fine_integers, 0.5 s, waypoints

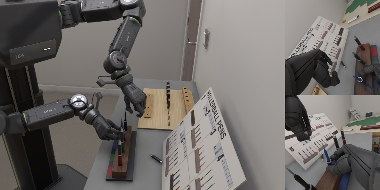R 506 69 72, 58 62 -53, 73 -69 0, 7, tips 13 28 105, 19 47 106, 6 48 105, -8 36 47, -18 35 43. L 548 93 158, 6 8 -100, -98 18 -4, 12, tips 14 -22 91, 14 -57 92, 6 -36 62, -8 -34 56, -18 -32 50. Base. Camera 977 -480 616, -51 73 -46, 81 58 2
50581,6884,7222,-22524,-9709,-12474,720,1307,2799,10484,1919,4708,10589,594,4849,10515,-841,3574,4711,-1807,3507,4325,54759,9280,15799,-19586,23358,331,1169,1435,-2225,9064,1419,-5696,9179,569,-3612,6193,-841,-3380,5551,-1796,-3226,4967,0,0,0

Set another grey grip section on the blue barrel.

50490,6866,7228,-22512,-9709,-12478,0,1363,4681,9788,1789,3628,10070,501,3978,10123,-887,3526,4748,-1775,3506,4325,58477,10906,13644,-11289,26325,-820,1142,1444,-2162,9152,1403,-5708,9183,570,-3613,6203,-844,-3379,5562,-1740,-3242,4910,6,-3,-3
